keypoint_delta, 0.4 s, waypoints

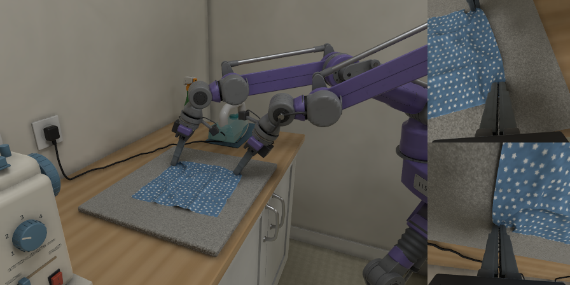R -136 423 912, -38 92 5, -21 -3 -98, 2. L 65 422 838, -45 86 26, 53 3 85, 2. Camera 457, -1 37 93, 100 2 0

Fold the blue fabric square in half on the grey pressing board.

R503472472471487497472485487 L485466459507497516502500508
